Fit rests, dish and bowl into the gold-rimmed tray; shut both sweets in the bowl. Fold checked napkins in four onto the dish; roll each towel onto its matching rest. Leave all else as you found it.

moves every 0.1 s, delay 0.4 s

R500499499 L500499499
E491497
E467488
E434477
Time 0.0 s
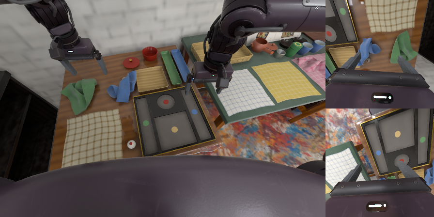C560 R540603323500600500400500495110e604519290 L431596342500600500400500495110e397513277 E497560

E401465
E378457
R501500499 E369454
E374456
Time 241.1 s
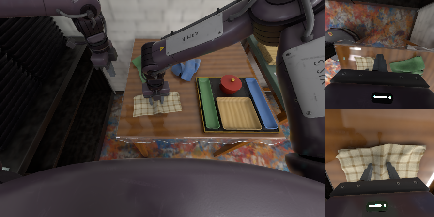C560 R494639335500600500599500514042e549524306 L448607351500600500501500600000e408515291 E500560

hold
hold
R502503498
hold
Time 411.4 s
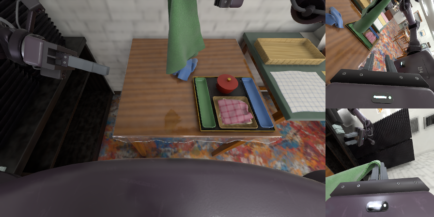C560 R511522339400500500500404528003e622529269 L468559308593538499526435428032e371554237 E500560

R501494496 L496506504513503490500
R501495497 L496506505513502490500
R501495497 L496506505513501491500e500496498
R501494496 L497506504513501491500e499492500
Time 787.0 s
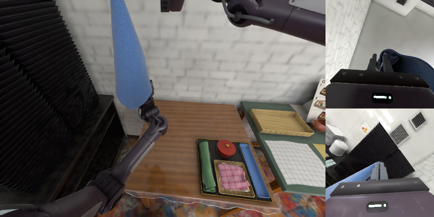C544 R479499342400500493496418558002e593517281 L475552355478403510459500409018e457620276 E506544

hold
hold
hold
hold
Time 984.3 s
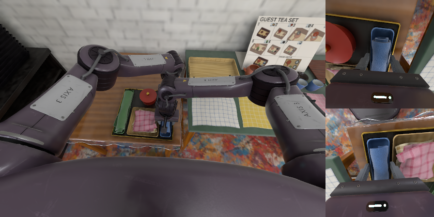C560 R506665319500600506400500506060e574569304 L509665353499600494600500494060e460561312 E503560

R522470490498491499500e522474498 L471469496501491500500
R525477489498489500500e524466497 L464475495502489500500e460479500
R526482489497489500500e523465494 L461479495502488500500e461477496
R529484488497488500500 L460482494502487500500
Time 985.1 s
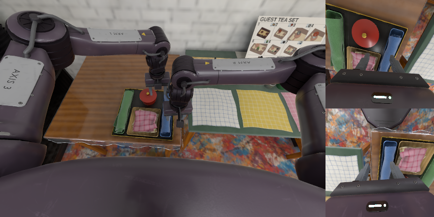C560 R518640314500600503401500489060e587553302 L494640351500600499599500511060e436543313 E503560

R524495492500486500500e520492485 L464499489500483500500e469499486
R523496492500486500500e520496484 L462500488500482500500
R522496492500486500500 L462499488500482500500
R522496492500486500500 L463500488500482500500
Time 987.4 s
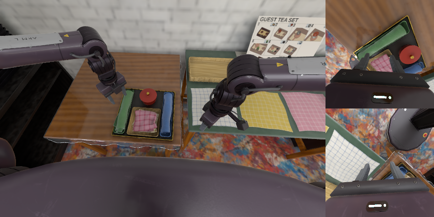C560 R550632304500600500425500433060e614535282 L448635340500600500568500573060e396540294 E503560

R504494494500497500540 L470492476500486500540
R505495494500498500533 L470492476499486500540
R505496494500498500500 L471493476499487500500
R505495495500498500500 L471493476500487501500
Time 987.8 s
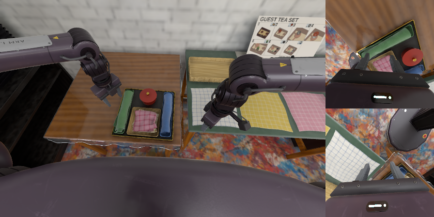C560 R550631303500600500426500432063e615535280 L442634335500600500561500579060e390541288 E503560

R504495495500498500500 L471493476500486501500
R504495494500498500500 L472493477500487500500
R504496495500498500500 L478494481500490500500
R503498497 L485496487500493500500e496502482
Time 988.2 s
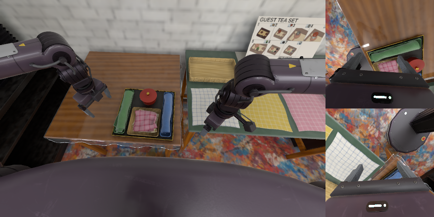C560 R552630301500600500429500430107e617535278 L429631325500600500544500590110e380542274 E503560

R502499499 L493498493e499497492
Le500498500
L500499499
L500499499
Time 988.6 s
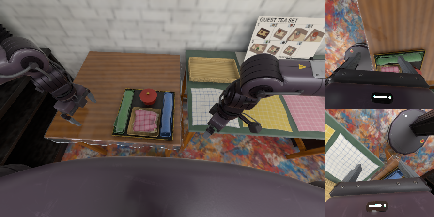C560 R554628299500600500431500428110e619535275 L417628316500600501526499597110e374547259 E503560

L500499499500499500500
L501499499
hold
hold
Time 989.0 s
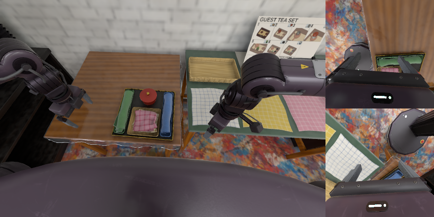C560 R554627299500600500431500427110e619535275 L415628314500600500523500597110e373546256 E503560

hold
hold
hold
hold
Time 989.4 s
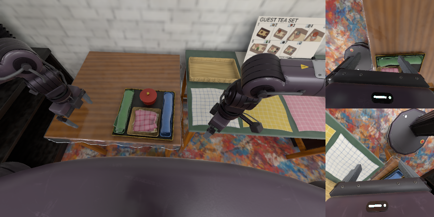C560 R554627299500600500431500427110e619535275 L415628314500600500522500597110e373546256 E503560

hold
hold
hold
hold
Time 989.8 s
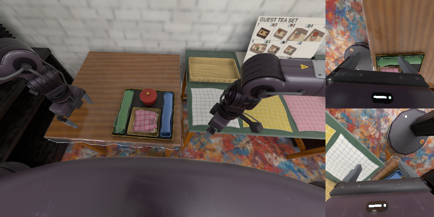C560 R554627299500600500431500427110e619535275 L415628314500600500522500597110e373546256 E503560

hold
hold
hold
hold
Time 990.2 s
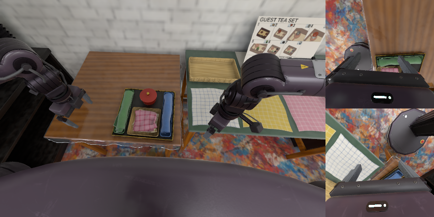C560 R554627299500600500431500427110e619535275 L415628314500600500522500597110e373546256 E503560

done
